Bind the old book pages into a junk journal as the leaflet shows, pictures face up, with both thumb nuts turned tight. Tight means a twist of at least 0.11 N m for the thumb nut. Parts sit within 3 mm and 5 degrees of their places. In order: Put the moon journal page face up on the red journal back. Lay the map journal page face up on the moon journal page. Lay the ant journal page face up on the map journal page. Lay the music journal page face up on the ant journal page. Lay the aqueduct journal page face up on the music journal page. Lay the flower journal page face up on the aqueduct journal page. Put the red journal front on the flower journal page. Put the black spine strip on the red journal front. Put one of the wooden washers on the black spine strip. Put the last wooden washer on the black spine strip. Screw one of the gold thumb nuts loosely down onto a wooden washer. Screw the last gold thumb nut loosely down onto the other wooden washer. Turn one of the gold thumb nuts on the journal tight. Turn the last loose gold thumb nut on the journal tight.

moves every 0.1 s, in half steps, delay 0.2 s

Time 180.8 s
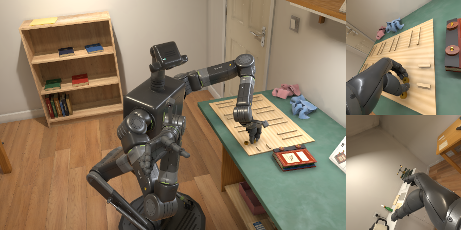C531 R488639423539496408408500461096t515488623i521606624m504606625r487607622l472604602e477714452 L585731568500600500436500423015t515470624i524440625m506440625r490460566l479461559e580655620

Lr500500497l501500497
L498496501i499504499
L498488501r500500497
L498480501r500499497l500499498
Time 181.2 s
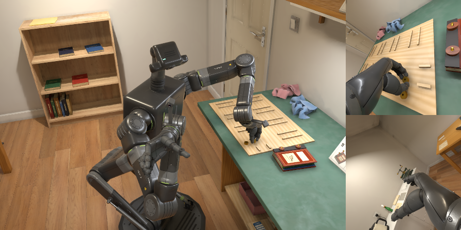C531 R488639423539496408408500461096t515488623i521606624m504606625r487607622l472604602e477714452 L585731569500600500436500423014t515468624i524439625m506440625r490460562l479461556e580655620

L499472503
L499468503
L498476501
Lr499499499l500499499
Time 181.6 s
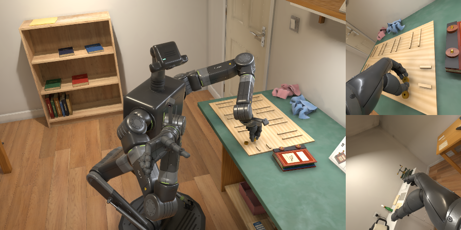C531 R488639423539496408408500461096t515488623i521606624m504606625r487607622l472604602e477714452 L585728569500600500436500423014t515468624i524439626m506440625r490459559l479460553e579653621

L500496500
hold
hold
L513484495e496480493
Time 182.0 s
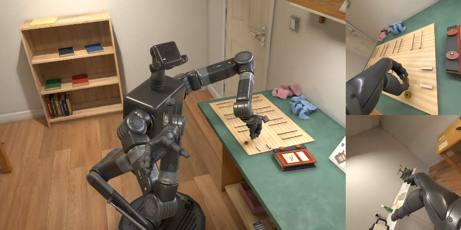C531 R488639423539496408408500461096t515488623i521606624m504606625r487607622l472604602e477714452 L585725568500600500436500423014t515468624i524439626m506440625r490458558l479459552e579652622

L531470486e487460486
L554456473500498500500e489464481
L570454466500496500500e494482474
L586460457500488500500e499498459
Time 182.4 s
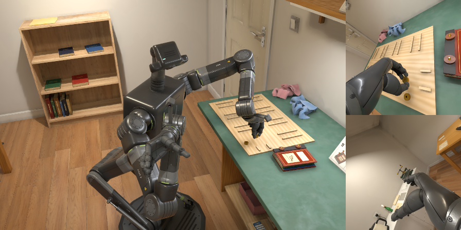C531 R488639423539496408408500461096t515488623i521606624m504606625r487607622l472604602e477714452 L589722567500600500436500423014t515468624i524439626m506440625r490458558l478459552e578648620

L592474455499482498500e500504444
L596488453499478498500
L596496453499478498500
L589500455499478498500
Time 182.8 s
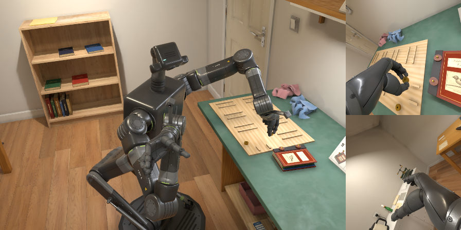C531 R488639423539496408408500461096t515488623i521606624m504606625r487607622l472604602e477714452 L605715559499600501442500418014t515468624i524439626m506440625r490458558l478459552e577646612

L586500457499478498500
L567500468499482498500
L543500479499488498500
L524498490499494498500
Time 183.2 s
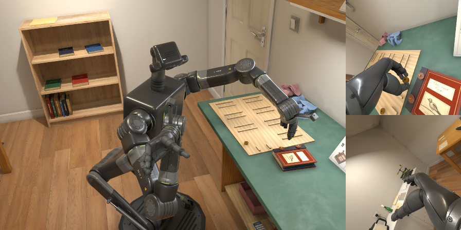C531 R488639422539496408408500461096t515488623i521606624m504606625r487607622l472604602e477714452 L626714549499600500458500409014t515468624i524439626m506440625r490458558l478459552e576655591

L514498496499496498500
hold
hold
hold
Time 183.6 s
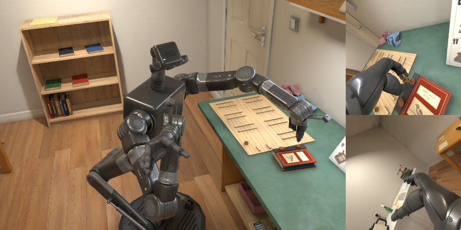C531 R488639422539496408408500461096t515488623i521606624m504606625r487607622l472604602e477714452 L631714546499600500462500408014t515468624i524439626m506440625r490458558l478459552e575658586

hold
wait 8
L498510501
L500520500
L500522500
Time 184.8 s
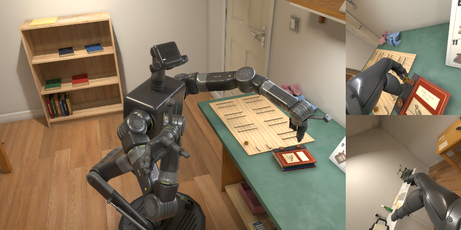C531 R488639422539496408408500461096t515488623i521606624m504606625r487607622l472604602e477714452 L631715546500600500462500408014t515468624i524439626m506440625r490458558l478459552e575658586

L499516503
L498512504
L498510504
L499510503e498502492
